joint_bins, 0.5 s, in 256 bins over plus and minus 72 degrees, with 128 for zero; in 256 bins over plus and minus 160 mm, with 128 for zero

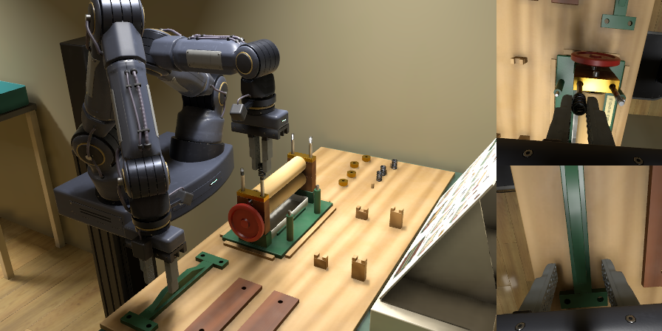R joints -16 30 -54 111 12 39 49, 377 -385 67, 0 1 -100, 100 0 0, 49. L joints -76 77 -86 66 57 94 99, 452 -125 222, 1 0 -100, -100 0 -1, 15. Torso joints 552. Base. Camera 995 -989 691, -50 76 -42, 84 54 -5

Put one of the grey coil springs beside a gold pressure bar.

128 128 128 128 128 128 128 114 127 134 130 135 133 121 125 0 127 128 128 128
